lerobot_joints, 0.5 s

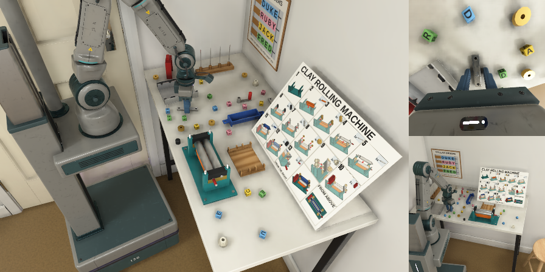R joints -4 14 -20 136 9 31 7, 385 -82 14, 0 0 -100, -50 -87 0, 30. Torso joints 429. Camera 24 -932 796, 32 62 -72, 89 -46 0
{"j1.pos": -3.9, "j2.pos": 14.3, "j3.pos": -19.7, "j4.pos": 136.0, "j5.pos": 9.3, "j6.pos": 30.9, "j7.pos": 6.6, "grip.pos": 27, "t1.pos": 429.3}

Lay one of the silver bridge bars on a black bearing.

{"j1.pos": -3.8, "j2.pos": 14.4, "j3.pos": -19.7, "j4.pos": 136.0, "j5.pos": 9.4, "j6.pos": 30.8, "j7.pos": 6.6, "grip.pos": 0, "t1.pos": 429.3}
